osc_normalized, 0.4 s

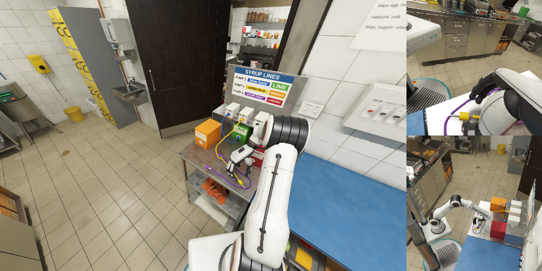R 478 -150 67, -34 -7 -94, 4 100 -9, 56, tips 21 28 176, 34 105 178, 9 105 178, -14 57 94, -30 55 85. Base. Camera 26 144 795, 76 -10 -64, -14 -99 0

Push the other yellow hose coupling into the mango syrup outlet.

[0.017, 0.007, -0.001, 0.045, -0.047, 0.059, 0.18, 0.000, 0.000, 0.000, 0.000, 0.000, 0.000, 0.000, 0.000, 0.000, 0.000, 0.000, 0.000, 0.000, 0.000, 0.000, 0.000, 0.000, 0.000]
